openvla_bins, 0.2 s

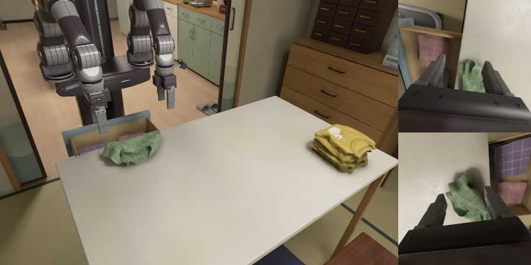R -329 -29 896, -2 85 53, -53 -46 72, 73. L -133 -125 1084, -4 83 55, 54 48 -69, 71. Base. Camera 1420, 4 -83 -56

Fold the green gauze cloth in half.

139 130 140 130 128 128 188 135 134 131 128 128 128 186 128 128 128
